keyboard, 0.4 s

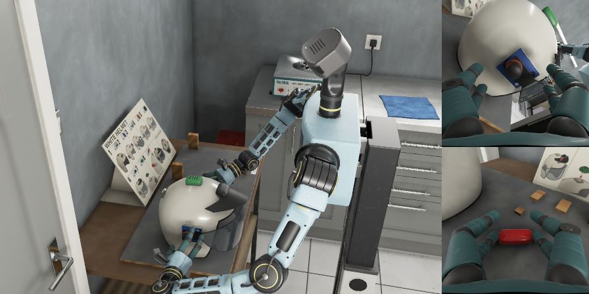R -58 1144 1546, -82 38 -44, -47 0 88, 41, tips 19 -28 131, 19 29 131, -19 34 132, -19 -34 132. L -101 1050 1141, 22 3 98, 61 -78 -12, 92, tips 19 53 131, 19 -55 131, -19 -55 131, -19 55 131. Base. Camera 1189, 0 52 85, 100 -1 0

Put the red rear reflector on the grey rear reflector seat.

R> a47 r40 s12 k2 e4 l9 middle 0 -4 -2 ring 0 3 -1 L> d52 f11 s18 k12 q1 j4 x34 thumb 0 -16 0 index 0 13 0 middle 0 13 0 ring 0 -13 0
